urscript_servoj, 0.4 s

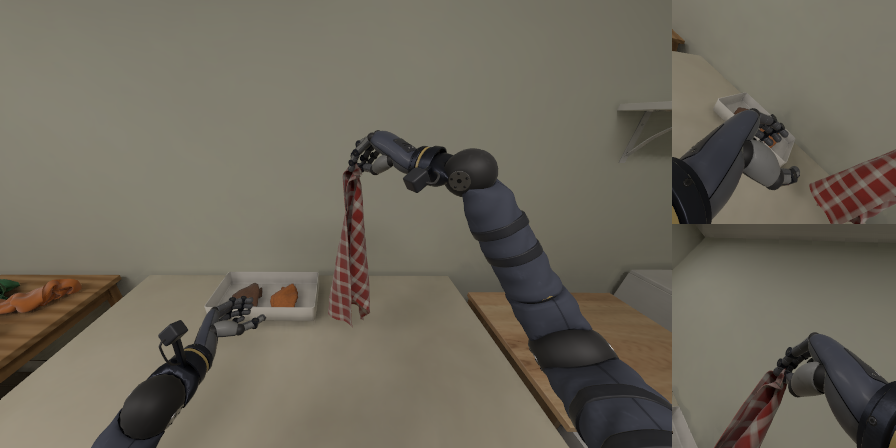R joints 72 25 -29 98 57 -51 10, 637 -43 1413, 61 57 -56, 41 38 83, 0, tips 9 51 119, 23 49 123, 3 62 128, -13 50 122, -27 52 110. L joints 0 32 -8 133 7 -48 108, 534 195 1101, 66 -71 -24, -73 -68 0, 49, tips 15 -15 124, 21 -79 125, 4 -79 125, -13 -80 122, -27 -82 110. Torso joints 766. Base. Head 0 25. Camera 142 0 1510, 91 0 -42, 0 -100 0
servoj([1.2629, 0.4277, -0.5139, 1.7130, 0.9898, -0.8927, 0.1782]) # right
rq_move(255) # right
set_thumb([0.009, 0.051, 0.119]) # right
set_index([0.023, 0.049, 0.123]) # right
set_middle([0.003, 0.062, 0.128]) # right
set_ring([-0.013, 0.050, 0.122]) # right
set_little([-0.027, 0.052, 0.110]) # right
servoj([-0.0017, 0.5622, -0.1453, 2.3268, 0.1194, -0.8400, 1.8885]) # left
rq_move(124) # left
set_thumb([0.015, -0.015, 0.124]) # left
set_index([0.021, -0.079, 0.125]) # left
set_middle([0.004, -0.079, 0.125]) # left
set_ring([-0.013, -0.080, 0.122]) # left
set_little([-0.027, -0.082, 0.110]) # left
set_torso([0.766])
set_base([0.000, 0.000, 0.0000])
set_head([-0.0006, 0.4378])

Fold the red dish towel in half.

servoj([1.2641, 0.4203, -0.5184, 1.7332, 0.9279, -0.9103, 0.2283]) # right
set_thumb([0.019, 0.076, 0.104]) # right
set_index([0.019, 0.036, 0.116]) # right
set_middle([0.005, 0.044, 0.120]) # right
set_little([-0.028, 0.052, 0.110]) # right
servoj([-0.0180, 0.5071, -0.1606, 2.3447, 0.0451, -0.8676, 1.8894]) # left
set_thumb([0.015, -0.014, 0.124]) # left
set_index([0.021, -0.078, 0.125]) # left
set_ring([-0.012, -0.079, 0.122]) # left
set_little([-0.027, -0.081, 0.110]) # left
set_base([0.000, 0.000, 0.0003])
